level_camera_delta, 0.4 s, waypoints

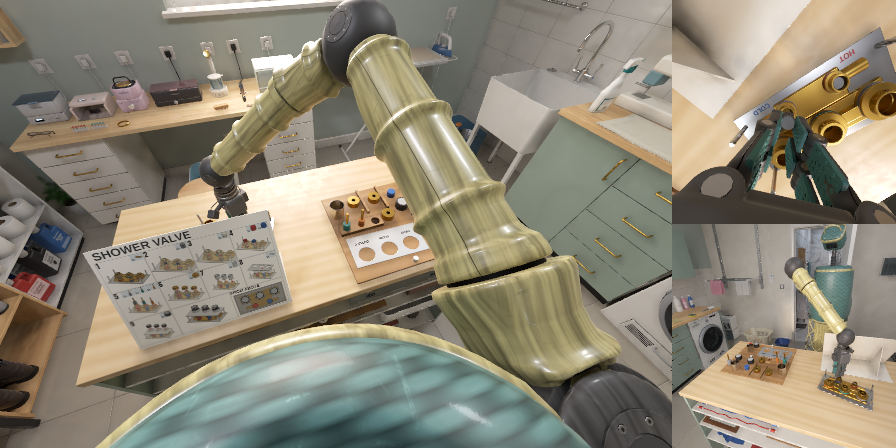R -319 668 551, 1 100 1, -72 0 69, 16. Base. Head -16 50. Camera 1615, 0 77 64, 100 0 0

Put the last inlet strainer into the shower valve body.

R500502499500500500494 B500500500
